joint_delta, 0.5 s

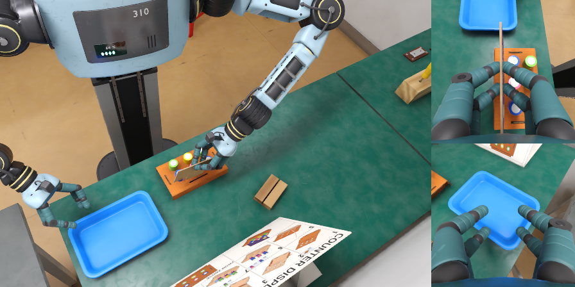R joints 9 95 -60 133 -3 -6 152, 359 -230 129, 53 53 -67, 71 -71 0, 40, tips 19 -28 131, 19 28 131, -19 28 131, -19 -28 131. L joints 70 73 -112 127 -90 26 -132, 320 118 112, 6 -67 -74, -99 -14 4, 0, tips 19 4 130, 19 -9 131, -19 -7 131, -19 5 131. Torso joints 769. Base. Camera 749 -89 974, -47 27 -84, 37 92 9

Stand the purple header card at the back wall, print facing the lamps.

Rt500500500i500499500m500501500r500500500 L492488498485498492492500t500478486i500533476m500535474r500467475 B500500500
